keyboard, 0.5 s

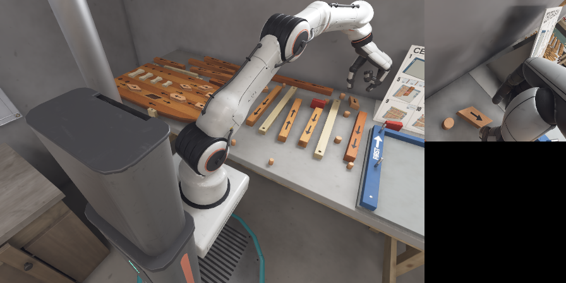R 637 451 819, 0 100 0, 96 0 -29, 30, tips 21 31 177, 22 102 178, 9 61 105, -14 57 94, -31 55 84. Base. Camera 1409, -1 69 73, 100 1 0

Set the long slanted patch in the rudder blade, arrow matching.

> d12 f29 w6 e3 x1
